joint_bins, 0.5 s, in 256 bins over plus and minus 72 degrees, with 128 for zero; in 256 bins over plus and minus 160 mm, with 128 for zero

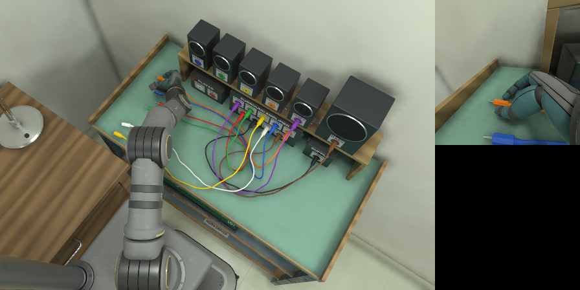R joints -33 64 -5 78 -41 -26 98, 569 384 12, -3 77 -63, 100 2 -2, 8, tips 13 25 104, 13 55 105, 6 36 62. Torso joints 590. Base. Camera 111 -148 1062, 32 21 -92, 56 -83 0

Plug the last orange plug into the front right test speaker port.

128 128 128 128 128 128 128 1 128 131 128 128 123 128 128 128 128 128 128 128 128
